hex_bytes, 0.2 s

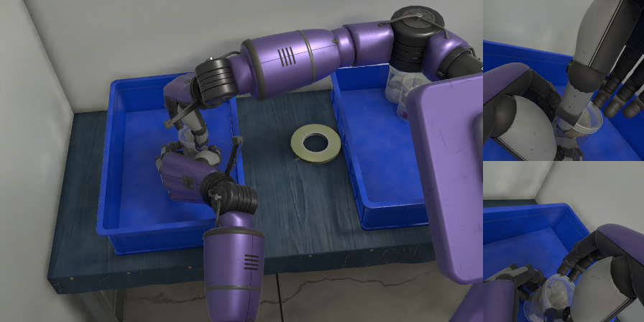R -209 1120 991, 0 100 0, -54 -1 84, 73, tips 26 34 217, 37 132 219, 7 135 219, -22 130 213, -48 133 191. L -207 1190 987, 7 54 84, 100 0 -8, 69, tips 25 -32 218, 36 -128 219, 6 -128 219, -22 -119 212, -48 -125 191. Camera 2017, -5 78 62, 100 6 0

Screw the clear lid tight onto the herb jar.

80480480380180891CA7580F7FB80B800800800800800800800800800800800800800800800800800800ADD800800800800800800800800800800800800800800800
